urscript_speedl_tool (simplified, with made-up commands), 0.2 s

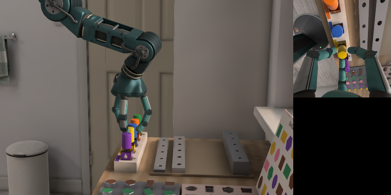R -48 321 1198, 0 100 0, 69 0 -72, 35, tips 0 -26 152, 22 13 152, -22 13 152. Base. Camera 422, 0 19 98, 100 0 0

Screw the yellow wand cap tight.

speedl(in_tool([0.002, 0.000, -0.002, -0.01, 0.01, -2.01]), a=5)
rq_move(195)
set_thumb([0.000, 0.000, 0.000])
set_index([0.000, 0.000, 0.000])
set_middle([0.000, 0.000, 0.000])
set_base([0.000, 0.000, 0.00])
